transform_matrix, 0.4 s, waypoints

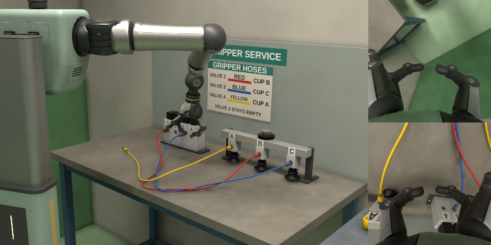R 428 -418 126, 4 10 -99, 8 99 10, 21, tips 0 -20 129, 23 103 129, 0 19 131, -23 103 129. L 384 400 232, 9 -8 -99, -40 91 -11, 21, tips 0 20 129, 23 -101 130, 0 -19 131, -23 -103 129. Base. Camera -1256 -940 645, 92 30 -25, 31 -95 0
right matrix: -0.996 0.078 0.042 0.428 0.081 0.992 0.095 -0.418 -0.035 0.098 -0.995 0.126; gripper: 0.021; thumb: 0.000 -0.020 0.129; index: 0.023 0.103 0.129; middle: 0.000 0.019 0.131; ring: -0.023 0.103 0.129
left matrix: -0.912 -0.399 0.093 0.384 -0.406 0.910 -0.085 0.400 -0.050 -0.115 -0.992 0.232; gripper: 0.021; thumb: 0.000 0.020 0.129; index: 0.023 -0.101 0.130; middle: 0.000 -0.019 0.131; ring: -0.023 -0.103 0.129
base: 0.000 0.000 0.000

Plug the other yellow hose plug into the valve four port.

right matrix: -0.943 -0.331 0.019 0.454 -0.327 0.938 0.117 -0.275 -0.057 0.104 -0.993 0.126; index: 0.023 0.103 0.128; ring: -0.023 0.102 0.130
left matrix: -0.912 -0.399 0.094 0.382 -0.407 0.910 -0.085 0.400 -0.052 -0.115 -0.992 0.232; index: 0.023 -0.103 0.129; middle: 0.000 -0.018 0.131; ring: -0.023 -0.102 0.129
